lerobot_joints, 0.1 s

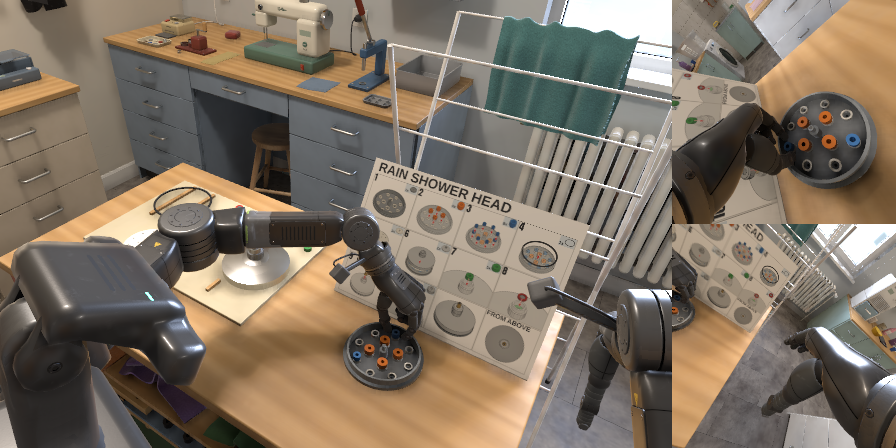R joints 109 49 -58 88 -100 97 -158, 557 -277 255, 0 0 -100, 97 24 0, 96, tips 15 -12 123, 21 106 124, 4 106 125, -13 107 122, -28 104 102. L joints 101 26 -90 68 113 -61 -39, 613 58 26, 0 0 -100, -27 96 0, 11, tips 15 -28 125, 15 -65 126, 6 -44 73, -10 -40 65, -22 -39 59. Torso joints 190. Base. Camera 61 -323 748, 57 58 -58, 73 -68 3
{"right_j1.pos": 109.2, "right_j2.pos": 48.9, "right_j3.pos": -57.7, "right_j4.pos": 87.8, "right_j5.pos": -100.5, "right_j6.pos": 96.7, "right_j7.pos": -157.5, "right_grip.pos": 100, "right_thumb_x.pos": 14.9, "right_thumb_y.pos": -12.0, "right_thumb_z.pos": 123.1, "right_index_x.pos": 21.1, "right_index_y.pos": 105.6, "right_index_z.pos": 124.2, "right_middle_x.pos": 4.0, "right_middle_y.pos": 106.3, "right_middle_z.pos": 125.3, "right_ring_x.pos": -12.5, "right_ring_y.pos": 106.7, "right_ring_z.pos": 121.6, "right_little_x.pos": -28.1, "right_little_y.pos": 104.4, "right_little_z.pos": 102.2, "left_j1.pos": 100.9, "left_j2.pos": 26.1, "left_j3.pos": -90.0, "left_j4.pos": 67.6, "left_j5.pos": 113.4, "left_j6.pos": -60.9, "left_j7.pos": -38.6, "left_grip.pos": 11, "left_thumb_x.pos": 14.7, "left_thumb_y.pos": -28.4, "left_thumb_z.pos": 124.6, "left_index_x.pos": 15.2, "left_index_y.pos": -65.0, "left_index_z.pos": 125.9, "left_middle_x.pos": 6.4, "left_middle_y.pos": -43.9, "left_middle_z.pos": 73.5, "left_ring_x.pos": -9.5, "left_ring_y.pos": -40.1, "left_ring_z.pos": 64.9, "left_little_x.pos": -21.7, "left_little_y.pos": -39.1, "left_little_z.pos": 58.8, "t1.pos": 190.4, "forward.pos": 0.0, "left.pos": 0.0, "turn_left.pos": 0.0}

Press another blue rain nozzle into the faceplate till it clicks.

{"right_j1.pos": 109.2, "right_j2.pos": 48.9, "right_j3.pos": -57.7, "right_j4.pos": 87.8, "right_j5.pos": -100.5, "right_j6.pos": 96.7, "right_j7.pos": -157.5, "right_grip.pos": 100, "right_thumb_x.pos": 14.9, "right_thumb_y.pos": -12.0, "right_thumb_z.pos": 123.1, "right_index_x.pos": 21.1, "right_index_y.pos": 105.6, "right_index_z.pos": 124.3, "right_middle_x.pos": 3.9, "right_middle_y.pos": 106.3, "right_middle_z.pos": 125.3, "right_ring_x.pos": -12.6, "right_ring_y.pos": 106.7, "right_ring_z.pos": 121.6, "right_little_x.pos": -28.2, "right_little_y.pos": 104.3, "right_little_z.pos": 102.2, "left_j1.pos": 101.5, "left_j2.pos": 26.3, "left_j3.pos": -89.4, "left_j4.pos": 67.1, "left_j5.pos": 113.7, "left_j6.pos": -62.1, "left_j7.pos": -38.8, "left_grip.pos": 11, "left_thumb_x.pos": 14.6, "left_thumb_y.pos": -28.7, "left_thumb_z.pos": 124.6, "left_index_x.pos": 14.6, "left_index_y.pos": -64.8, "left_index_z.pos": 125.9, "left_middle_x.pos": 6.4, "left_middle_y.pos": -43.9, "left_middle_z.pos": 73.8, "left_ring_x.pos": -9.5, "left_ring_y.pos": -40.2, "left_ring_z.pos": 65.2, "left_little_x.pos": -21.6, "left_little_y.pos": -39.2, "left_little_z.pos": 59.1, "t1.pos": 190.5, "forward.pos": -0.1, "left.pos": -0.1, "turn_left.pos": 0.0}
